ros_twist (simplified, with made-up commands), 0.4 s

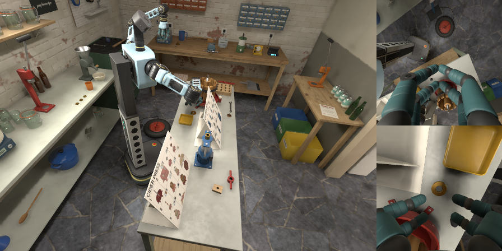R 393 -231 88, 1 -1 -100, -89 45 -1, 40, tips 19 -28 112, 19 28 112, -19 28 112, -19 -28 112. L 363 261 492, 0 0 -100, 94 34 0, 0, tips 19 5 130, 19 -8 131, -19 -6 131, -19 7 130. Base. Camera -385 -1316 1022, 42 62 -66, 85 -52 6

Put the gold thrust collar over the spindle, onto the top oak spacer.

right_twist: {linear: {x: -0.001, y: -0.001, z: -0.074}, angular: {x: 0.02, y: 0.03, z: -0.09}}
right_gripper: {position: 0.040}
right_thumb: {thumb_x: 0.000, thumb_y: 0.000, thumb_z: 0.000}
right_index: {index_x: 0.000, index_y: 0.000, index_z: 0.000}
right_middle: {middle_x: 0.000, middle_y: 0.000, middle_z: 0.000}
right_ring: {ring_x: 0.000, ring_y: 0.000, ring_z: 0.000}
left_twist: {linear: {x: 0.000, y: 0.000, z: 0.000}, angular: {x: 0.00, y: 0.00, z: 0.00}}
left_gripper: {position: 0.000}
left_thumb: {thumb_x: 0.000, thumb_y: 0.000, thumb_z: 0.000}
left_index: {index_x: 0.000, index_y: 0.000, index_z: 0.000}
left_middle: {middle_x: 0.000, middle_y: 0.000, middle_z: 0.000}
left_ring: {ring_x: 0.000, ring_y: 0.000, ring_z: 0.000}
cmd_vel: {linear: {x: 0.000, y: 0.000}, angular: {z: 0.000}}
